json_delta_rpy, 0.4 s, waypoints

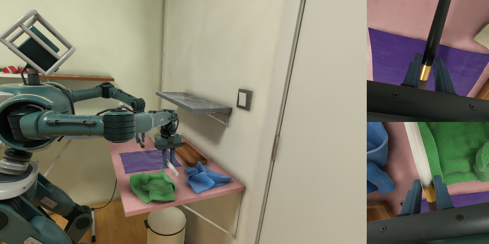R 533 -206 79, 5 -1 -100, -100 0 -5, 22. L 476 107 74, 7 0 -100, 100 0 7, 21. Base. Camera 230 -996 490, 40 88 -26, 91 -40 7

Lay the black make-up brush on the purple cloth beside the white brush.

{"right": {"position": {"x": -0.1, "y": 0.0, "z": 0.3}, "grip": 0.18}, "left": {"position": {"x": -25.5, "y": -70.6, "z": -11.3}, "rotation": {"roll": 0.1, "pitch": -0.5, "yaw": 0.0}, "grip": 0.17}, "base": {"forward": -0.2, "left": 0.3, "turn_left": 0.0}}
